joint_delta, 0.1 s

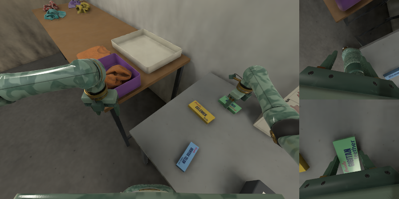R joints 51 32 -19 48 71 -109 -6, 553 -462 798, -1 1 -100, 52 -85 -1, 60. L joints 81 44 -85 118 112 -110 107, 413 173 928, 1 0 -100, -3 -100 0, 70. Torso joints 328. Base. Head 0 52. Camera 145 0 1357, 62 0 -79, 0 -100 0

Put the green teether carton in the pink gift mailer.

R499499499499497506497470 L500500500499500500500500 B500500500
